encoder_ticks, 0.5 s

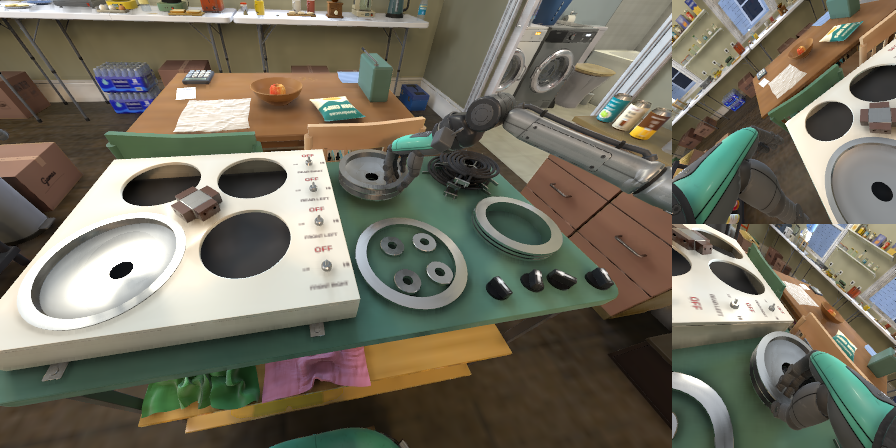R joints 89 63 -73 95 89 -54 -5, 610 -238 861, 1 7 -100, 82 57 5, 10, tips 15 32 125, 21 57 126, 3 57 125, -13 62 122, -28 59 109. L joints 89 82 -47 109 81 -84 25, 517 380 1024, 0 0 -100, -100 0 0, 96, tips 15 12 123, 21 -106 124, 4 -106 125, -13 -107 122, -28 -104 102. Torso joints 156. Base. Head -10 33. Camera 192 -15 1194, 67 -14 -73, -17 -98 4
3062,2763,1214,3130,3065,1430,1994,10,15,32,125,21,57,126,3,57,125,-13,62,122,-28,59,109,3062,2982,1510,3293,2973,1093,2335,96,15,12,123,21,-106,124,4,-106,125,-13,-107,122,-28,-104,102,156,0,0,2048,1935,2423

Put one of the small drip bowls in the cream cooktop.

3061,2762,1214,3129,3066,1429,1994,0,16,41,123,20,53,125,4,54,125,-13,61,122,-28,52,109,3063,2982,1510,3293,2973,1092,2335,96,15,12,123,21,-106,124,4,-106,125,-13,-107,122,-28,-104,102,156,0,0,2048,1935,2423
